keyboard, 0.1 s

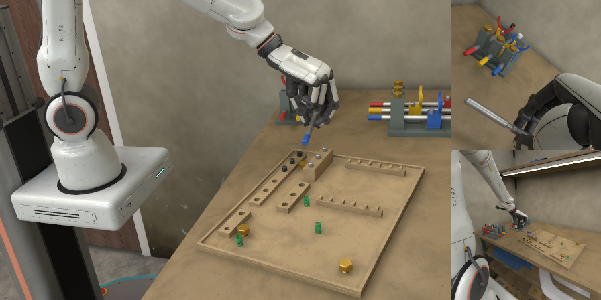R 153 455 1090, 1 100 -1, 94 -1 -34, 7, tips 21 53 176, 35 81 179, 10 82 178, -15 61 79, -31 59 72. Base. Camera 541, -6 42 90, 99 13 0

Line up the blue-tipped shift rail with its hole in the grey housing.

> a1 f8 w9 q1 x7
